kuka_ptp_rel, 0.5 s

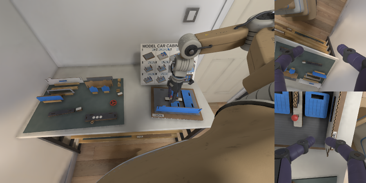R joints 99 65 -118 118 -71 -3 -8, 286 -394 135, -4 2 -100, -86 52 5, 17, tips 0 -17 146, 0 16 147. L joints 10 143 48 129 -76 73 68, 179 296 504, 0 1 -100, 4 100 1, 60, tips 0 39 146, 0 -38 146. Torso joints 587. Base. Head -31 52. Camera 77 -42 650, 53 -32 -78, -52 -85 0

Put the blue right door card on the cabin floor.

R: PTP_REL {A1 0.14, A2 0.13, A3 0.04, A4 0.24, A5 -0.15, A6 0.02, A7 0.11}
L: PTP_REL {A1 0.10, A2 -0.06, A3 0.04, A4 0.08, A5 -0.04, A6 0.06, A7 0.02}
L: GRIP(60.2)
SET_base({forward 81.0, left 42.1, turn_left 11.58})
